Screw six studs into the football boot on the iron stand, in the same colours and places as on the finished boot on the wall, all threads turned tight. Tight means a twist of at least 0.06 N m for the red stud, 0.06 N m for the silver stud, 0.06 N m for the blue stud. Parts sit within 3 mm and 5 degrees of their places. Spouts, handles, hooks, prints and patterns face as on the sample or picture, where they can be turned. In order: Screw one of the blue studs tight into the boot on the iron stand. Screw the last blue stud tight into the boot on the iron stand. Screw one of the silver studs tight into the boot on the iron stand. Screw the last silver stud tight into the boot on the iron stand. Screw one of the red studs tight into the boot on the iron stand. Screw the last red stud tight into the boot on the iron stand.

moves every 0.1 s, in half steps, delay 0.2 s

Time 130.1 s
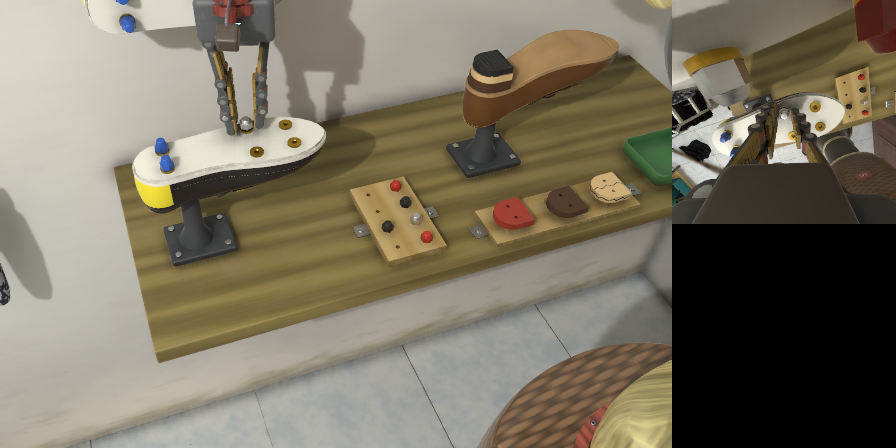C547 R475653436500600501596500526023e533529366

R502498498500382500500
R502496498502382500500
R502496498502382500500
R502496498502382500500
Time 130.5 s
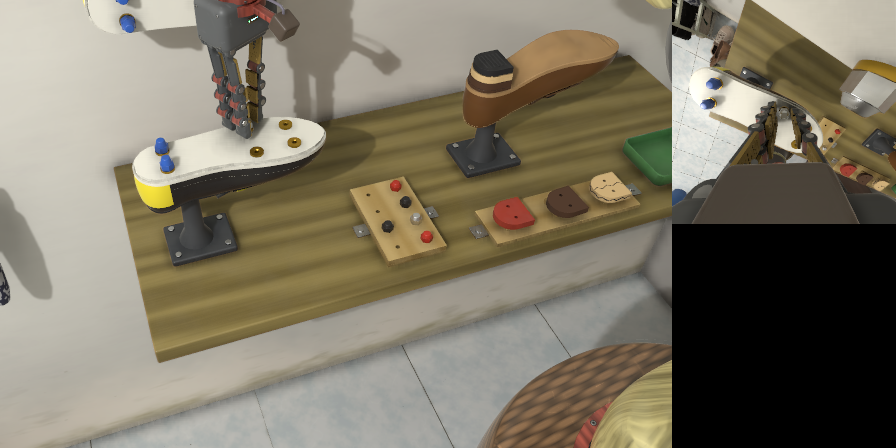C547 R475653436500600500545501589023e533529366

R502496498500382500500
R502496500500384500500
R504496501502400500500
R504496499502424500500
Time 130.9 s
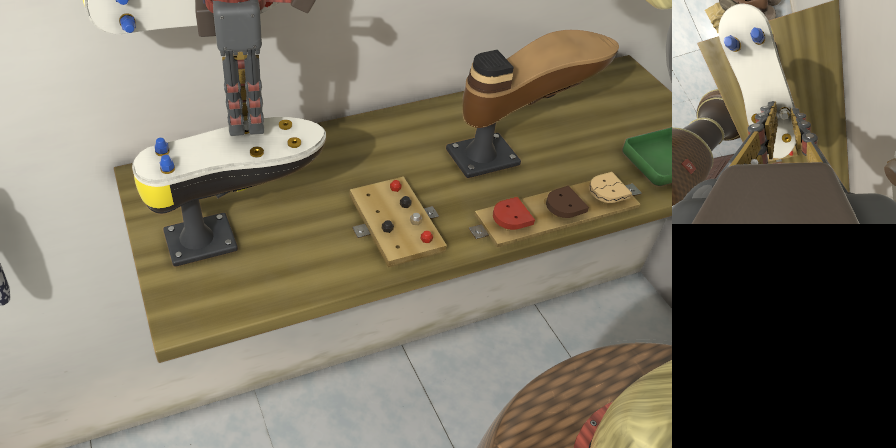C547 R475653436500600499465501594023e533529367

R505496497500456500500
R502496498
hold
hold
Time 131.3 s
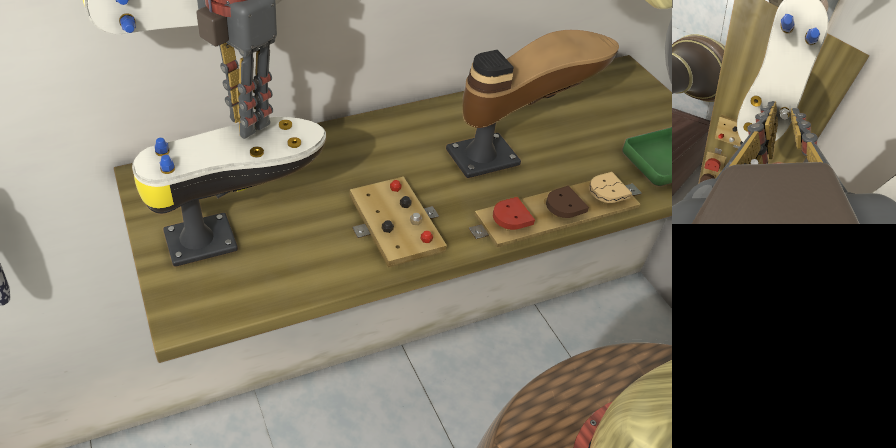C547 R475653436500600499427500569023e533529367

R502496498502500500489
hold
R502496498500500500500
R504496499
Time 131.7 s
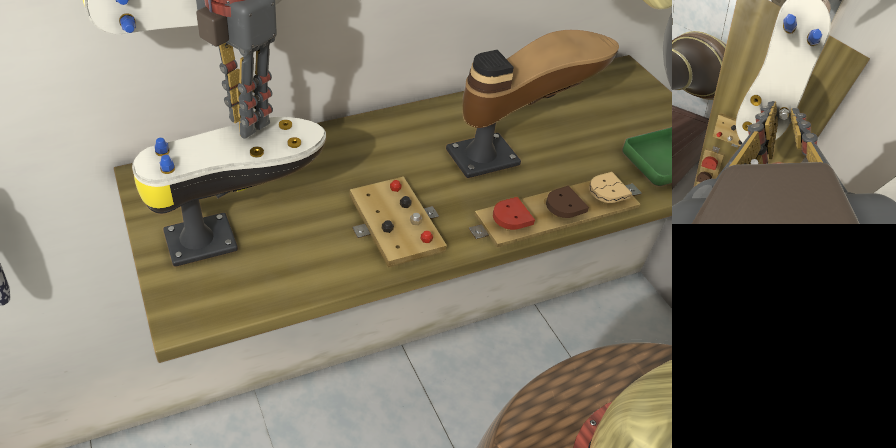C547 R475653436500600500426500568023e533529366

hold
hold
hold
R504496499500500500496
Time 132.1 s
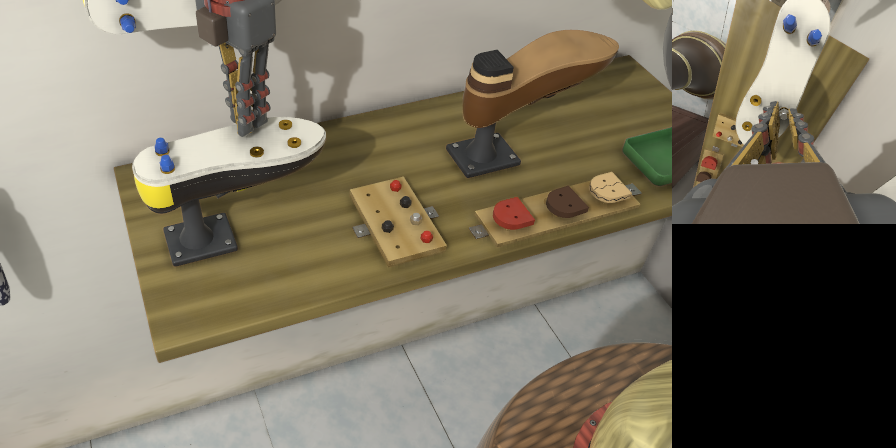C547 R475653436500600499426500568015e533529367

R504496499500504500500
R504496499500522500500
R504496499500548500500
R504496499500578500500
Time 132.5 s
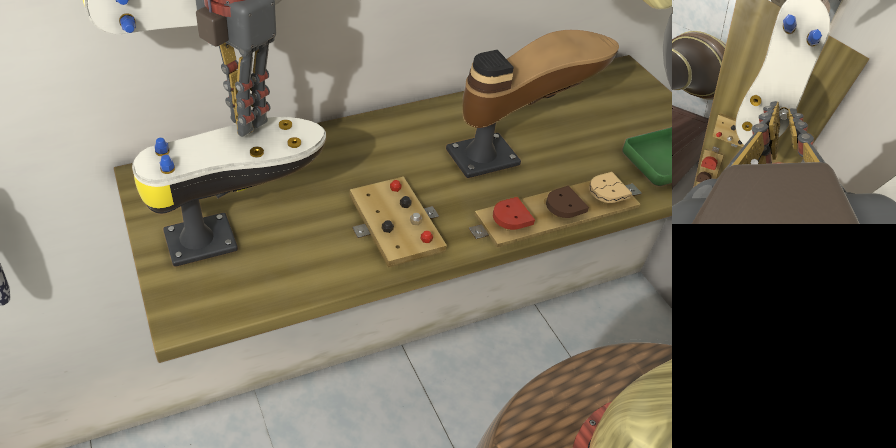C547 R475653436500600499427500568015e533529367

R504496499500604500500
R504496499498616500500
R504496499498618500500
R504496499498620500500
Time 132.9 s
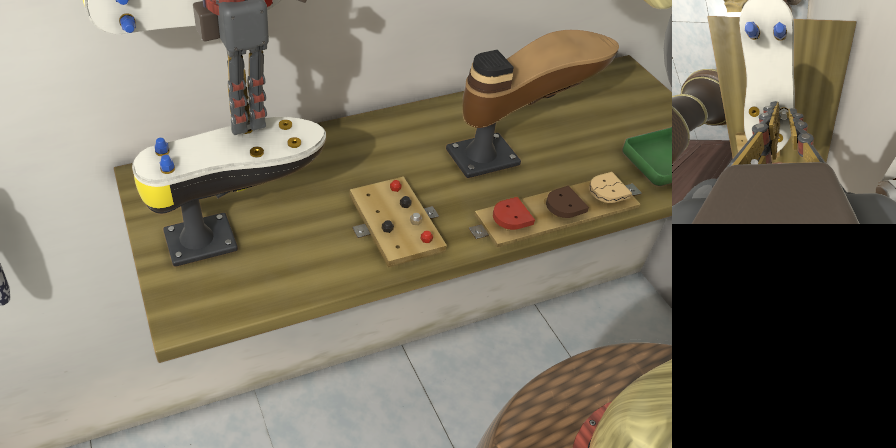C547 R475653436500600500468500595015e533529366

R504496499500620500500
R505496497500620500500
R505496497500620502500
R503496496498620502500
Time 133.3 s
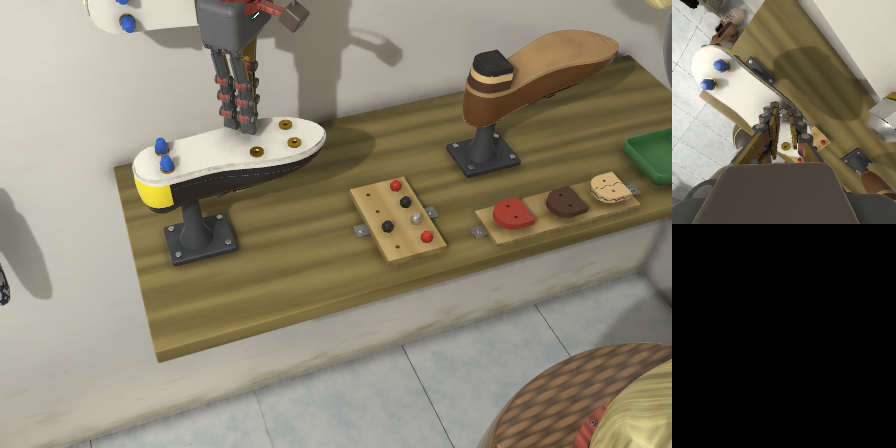C547 R475653436500600500558500582015e533529366

R503496496498618502500
R503496496498618500500
R503496496498620500500
R503496496498620502500
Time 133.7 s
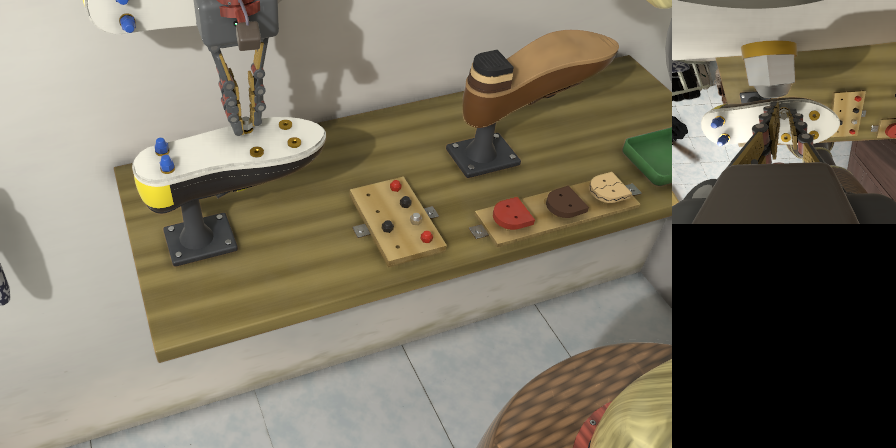C547 R475653436500600501597500522015e533529366

R503496496500620502500
R503496496500620500500
R502496498500620500500
R502496498498618502500
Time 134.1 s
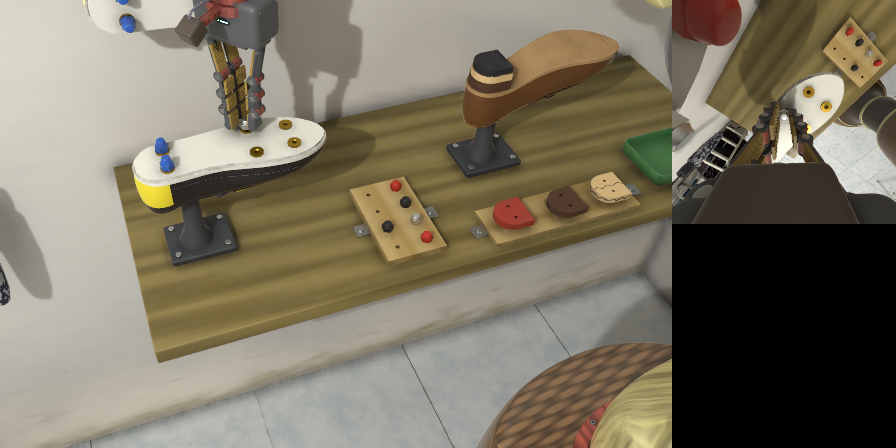C547 R475653436500600501582500443015e533529366

R502496498500616502500
R502496498500598502500
R502496498500576500500
R502496498500544500500
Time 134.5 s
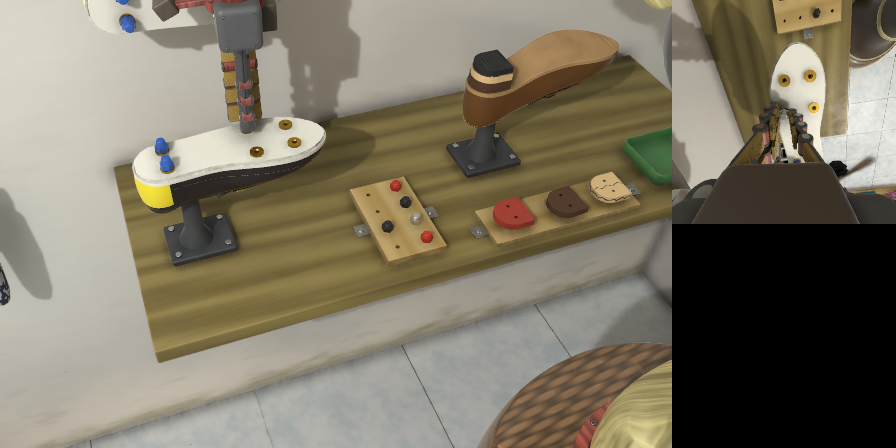C547 R475653436501600500513500401015e533529366

R502496498500518500500
hold
hold
R502496498500500500510
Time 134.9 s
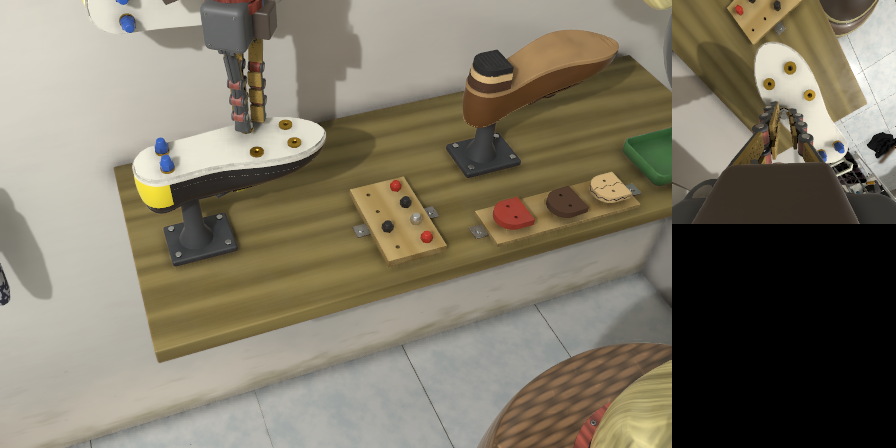C547 R475653436501600500477501403015e533529366

R502496498500500502508
hold
hold
hold
hold
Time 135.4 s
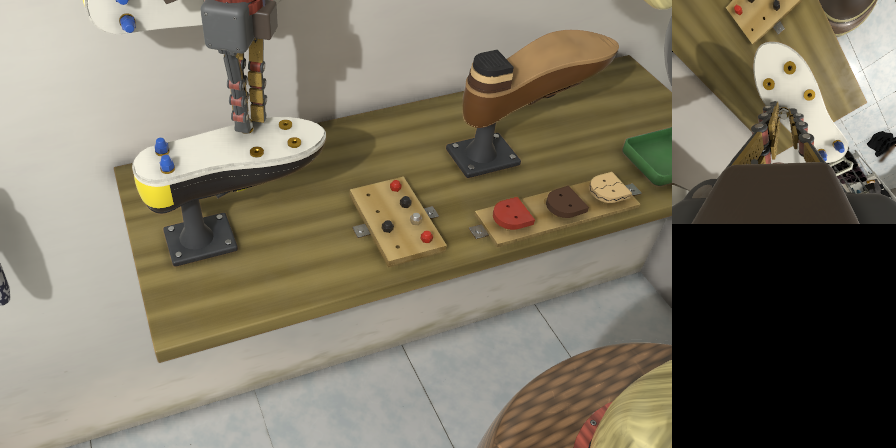C547 R475653436500600500477500403019e533529366

R502496498500496500500
R502496498500478500500
R502496498500452500500
R504496499500420500500
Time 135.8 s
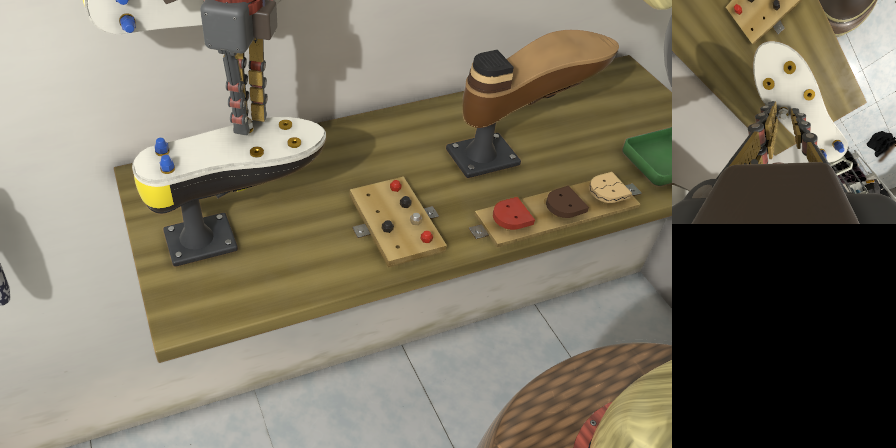C547 R475653436500600500478500403023e533529366

R504496501502398500500
R502496500502386500500
R502496498500382500500
R502498498500382500500
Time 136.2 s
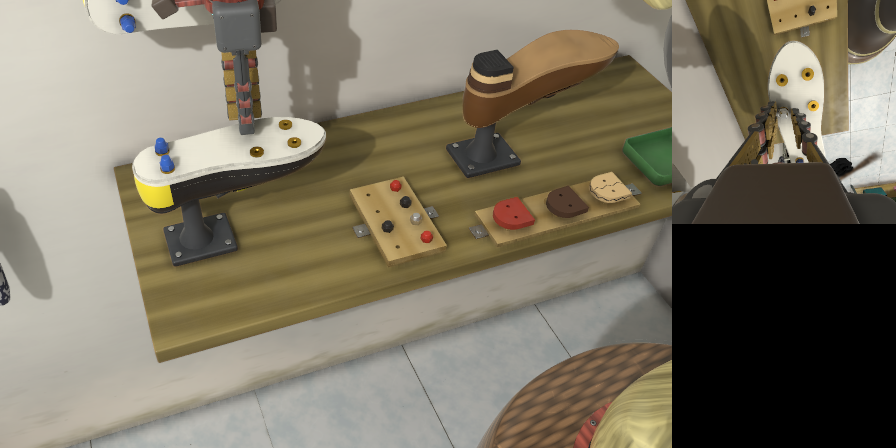C547 R475653436500600500527500404023e533529366

R504498499502382500500
R504496499502382500500
R502494498500382500500
R502496498500382498500
